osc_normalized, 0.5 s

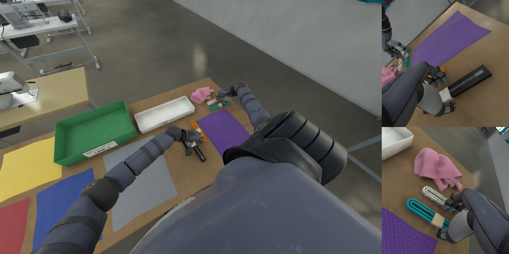R 478 -641 34, 0 0 -100, 98 -19 0, 42, tips 15 18 124, 21 75 125, 4 75 125, -12 76 122, -28 78 110. L 341 -270 33, 0 0 -100, 16 99 0, 46, tips 15 -16 124, 21 -77 125, 4 -77 125, -12 -78 122, -28 -80 110. Base. Head -40 56. Camera 105 -46 700, 43 -36 -83, -64 -77 0

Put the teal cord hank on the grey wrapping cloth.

[0.003, 0.000, -0.070, 0.000, 0.000, 0.000, 0.13, 0.000, 0.000, 0.000, 0.000, 0.000, 0.000, 0.000, 0.000, 0.000, 0.000, 0.000, 0.000, 0.000, 0.000, 0.000, -0.004, -0.001, -0.063, 0.000, 0.000, 0.000, 0.04, 0.000, 0.000, 0.000, 0.000, 0.000, 0.000, 0.000, 0.000, 0.000, 0.000, 0.000, 0.000, 0.000, 0.000, 0.000, 0.000, 0.000, 0.000, 0.000, 0.000]
